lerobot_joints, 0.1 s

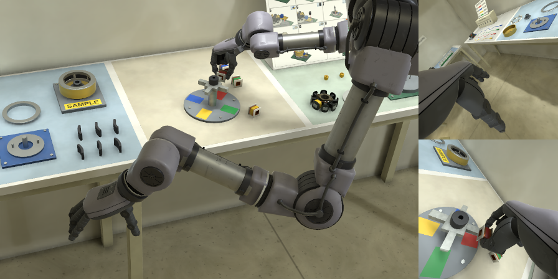R joints -21 26 102 -2 -52 48, 362 -453 82, 0 0 -100, 86 -51 0, 9, tips 15 30 124, 22 63 125, 5 45 63, -12 43 56, -28 40 51. L joints 7 14 103 13 -73 3, 518 346 188, 0 0 -100, -100 0 0, 96, tips 15 12 123, 26 -105 124, 5 -106 125, -16 -106 122, -40 -102 103. Torso joints 658. Base. Camera 248 1218 1131, 7 -78 -62, -99 -13 5
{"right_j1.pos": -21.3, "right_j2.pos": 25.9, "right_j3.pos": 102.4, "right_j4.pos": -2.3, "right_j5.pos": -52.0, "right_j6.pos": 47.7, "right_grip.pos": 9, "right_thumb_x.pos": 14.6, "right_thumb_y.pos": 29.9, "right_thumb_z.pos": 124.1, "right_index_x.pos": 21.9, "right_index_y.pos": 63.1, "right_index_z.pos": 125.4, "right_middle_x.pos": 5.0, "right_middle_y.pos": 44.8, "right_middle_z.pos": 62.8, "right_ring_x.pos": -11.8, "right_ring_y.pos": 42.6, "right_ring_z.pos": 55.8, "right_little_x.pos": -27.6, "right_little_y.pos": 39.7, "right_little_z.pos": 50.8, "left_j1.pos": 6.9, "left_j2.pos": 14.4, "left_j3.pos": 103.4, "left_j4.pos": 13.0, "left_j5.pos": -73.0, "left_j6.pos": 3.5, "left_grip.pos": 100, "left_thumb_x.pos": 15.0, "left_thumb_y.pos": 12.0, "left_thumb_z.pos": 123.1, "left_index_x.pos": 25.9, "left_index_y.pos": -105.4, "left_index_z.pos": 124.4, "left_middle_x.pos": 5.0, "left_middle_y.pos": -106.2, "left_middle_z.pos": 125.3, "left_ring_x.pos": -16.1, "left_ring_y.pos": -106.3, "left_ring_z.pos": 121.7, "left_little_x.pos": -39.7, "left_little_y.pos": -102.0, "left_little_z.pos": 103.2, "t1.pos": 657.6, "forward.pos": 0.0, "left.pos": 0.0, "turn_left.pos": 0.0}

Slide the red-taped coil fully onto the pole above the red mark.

{"right_j1.pos": -21.0, "right_j2.pos": 25.4, "right_j3.pos": 102.6, "right_j4.pos": -2.6, "right_j5.pos": -52.4, "right_j6.pos": 47.4, "right_grip.pos": 0, "right_thumb_x.pos": 18.9, "right_thumb_y.pos": 49.5, "right_thumb_z.pos": 117.6, "right_index_x.pos": 19.9, "right_index_y.pos": 43.0, "right_index_z.pos": 117.3, "right_middle_x.pos": 5.0, "right_middle_y.pos": 44.9, "right_middle_z.pos": 62.8, "right_ring_x.pos": -11.6, "right_ring_y.pos": 42.4, "right_ring_z.pos": 56.1, "right_little_x.pos": -27.4, "right_little_y.pos": 39.8, "right_little_z.pos": 50.7, "left_j1.pos": 6.9, "left_j2.pos": 14.4, "left_j3.pos": 103.4, "left_j4.pos": 13.0, "left_j5.pos": -73.0, "left_j6.pos": 3.5, "left_grip.pos": 100, "left_thumb_x.pos": 15.0, "left_thumb_y.pos": 11.9, "left_thumb_z.pos": 123.1, "left_index_x.pos": 25.9, "left_index_y.pos": -105.4, "left_index_z.pos": 124.4, "left_middle_x.pos": 5.0, "left_middle_y.pos": -106.2, "left_middle_z.pos": 125.3, "left_ring_x.pos": -16.1, "left_ring_y.pos": -106.3, "left_ring_z.pos": 121.7, "left_little_x.pos": -39.7, "left_little_y.pos": -102.0, "left_little_z.pos": 103.2, "t1.pos": 657.6, "forward.pos": 0.0, "left.pos": -0.1, "turn_left.pos": 0.0}
